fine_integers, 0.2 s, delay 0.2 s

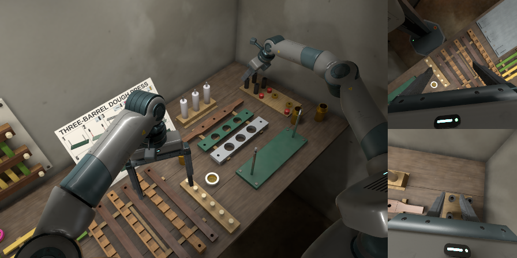R 904 -450 86, 47 7 -88, 15 -99 0, 46. L 465 242 311, -19 7 -98, 32 95 0, 128. Base. Camera 63 366 997, 58 -33 -75, -55 -83 -6
90443,-44953,8574,-29979,-2285,-7659,4615,46455,24195,31137,-4811,-29033,-504,12800,0,0,0

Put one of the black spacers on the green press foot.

90513,-44938,5344,-29980,-2278,-7657,4615,46478,24179,31131,-4811,-29031,-507,12800,6,7,-1
